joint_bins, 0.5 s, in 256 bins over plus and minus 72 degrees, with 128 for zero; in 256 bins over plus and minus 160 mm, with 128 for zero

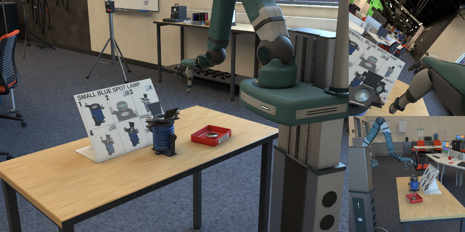R joints 75 26 142 -50 9, 201 -465 311, 19 -39 -90, 11 -90 42, 71, tips 15 -12 123, 16 105 124, 6 43 74. Torso joints 815. Base. Camera 846 1191 745, -33 -89 -31, -94 35 -2

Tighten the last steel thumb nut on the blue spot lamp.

127 125 132 123 115 189 128 128 128 128 128 128 128 128 128 128 128 128 128
